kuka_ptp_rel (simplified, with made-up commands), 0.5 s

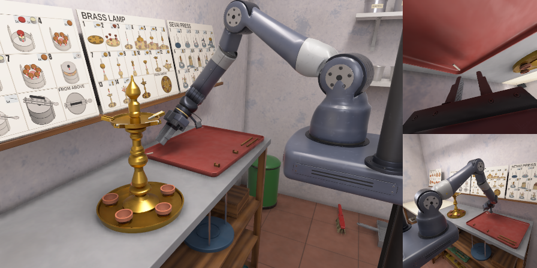R joints 9 69 69 65 46 -120, 659 47 71, 34 60 -72, -87 48 -1, 34. Torso joints 591. Base. Camera 1 829 427, 49 -81 -31, -85 -52 0

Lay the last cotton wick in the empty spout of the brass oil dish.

PTP_REL {A1 2.75, A2 5.35, A3 -7.57, A4 2.42, A5 2.96, A6 -0.33}
